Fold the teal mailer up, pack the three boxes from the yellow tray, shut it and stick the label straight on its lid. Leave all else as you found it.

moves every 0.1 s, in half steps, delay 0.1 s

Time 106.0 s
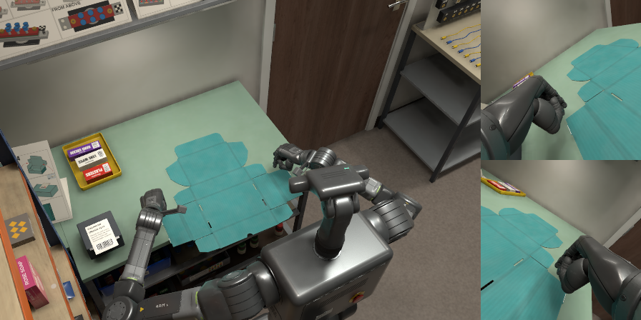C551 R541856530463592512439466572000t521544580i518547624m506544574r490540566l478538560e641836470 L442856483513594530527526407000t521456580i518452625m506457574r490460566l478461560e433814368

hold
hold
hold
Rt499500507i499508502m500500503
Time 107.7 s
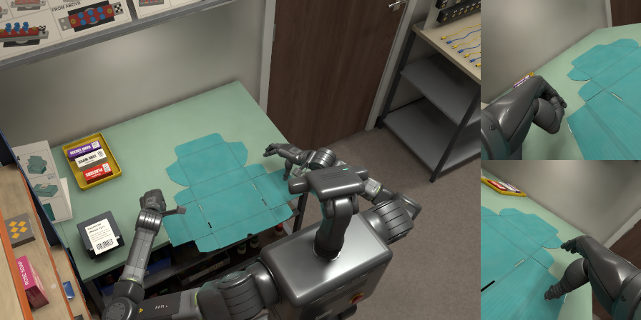C551 R541856530463592511439466572096t515488623i521603625m504606625r488607622l472604603e641836470 L442856483513594530527526407000t521456580i518452625m506457574r490460566l478461560e434815368

R519490526469524515500t500515501i500490500m500488500r500489500l500492504 L572502482506508510500
R519490526468524516500t500506500m500488500r500489500l500494503 L572500482506508510500
R518490524468524516500t500503500i500499499m500495500r500496500l500498501 L572502482506510510500
R518490524468524516500t500502500i500501500m499500500r500495500l500497501 L572502482506510510500
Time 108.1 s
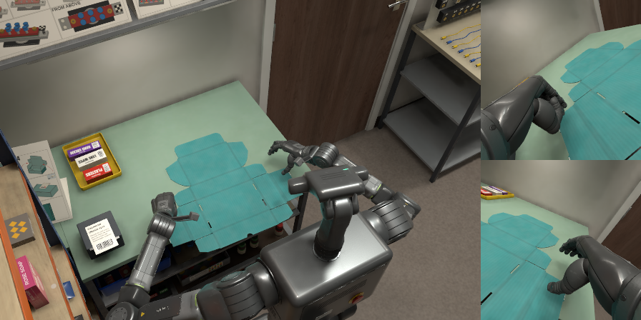C551 R544854535454589499454477586074t515503624i521592626m504592625r488593622l472595607e640836470 L454856480508594534520531407000t521456580i518452625m506457574r490460566l478461560e436819365

R518490524468524516500t500507500i500498500m500501500l500497501 L572502482506510510500
R518490524466524514500t500501500i500497500m500498500 L570502483506508510500
R518490524466524514500 L570502483506508510500
R518490524469524515500 L570502483506508510500
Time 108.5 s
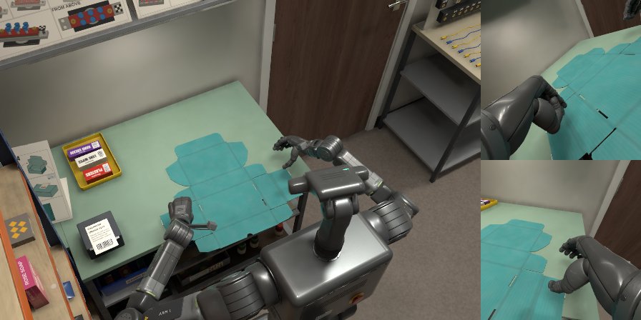C551 R547852539444582488470493595069t515507624i521590625m504591625r488590622l472592608e638836471 L468857477504593538512537408000t521456580i518452625m506457574r490460566l478461560e440825363

R518490524469524515500 L570502483505508508500
R517490522469524515500 L570506483505508508500
R517492522466524514500 L570506483504508507500
R517492522468524516500 L570508483503506508500
